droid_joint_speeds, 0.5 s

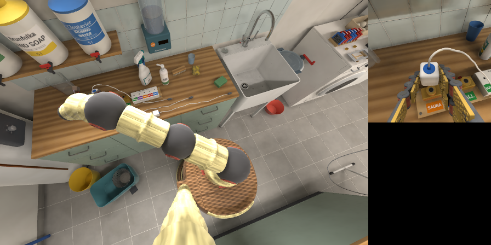R joints -60 66 -8 72 -69 47 -66, 633 647 196, 77 -6 -64, -8 -100 -1, 37. Torso joints 413. Camera 33 192 977, 35 -8 -93, -20 -98 1

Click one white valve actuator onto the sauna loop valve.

[0.00, 0.01, 0.01, 0.00, -0.04, -0.01, 0.03, 1.00, 0.000]
